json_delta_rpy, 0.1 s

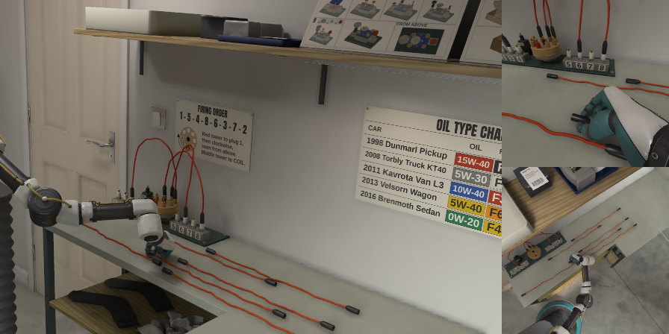R 483 -498 814, -2 59 -81, 100 3 0, 4, tips 16 32 125, 16 60 126, 7 43 74, -10 40 66, -21 39 59. Base. Camera -541 -1994 1595, 68 69 -25, 72 -69 6

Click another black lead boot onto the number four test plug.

{"arm": {"grip": 0.00, "thumb": {"thumb_x": 0.6, "thumb_y": 6.2, "thumb_z": -1.9}, "index": {"index_x": 1.2, "index_y": -6.4, "index_z": -2.3}, "middle": {"middle_x": 0.0, "middle_y": -0.1, "middle_z": -1.6}, "ring": {"ring_x": 0.0, "ring_y": 0.0, "ring_z": -2.1}, "little": {"little_x": 0.3, "little_y": 0.0, "little_z": -2.0}}}
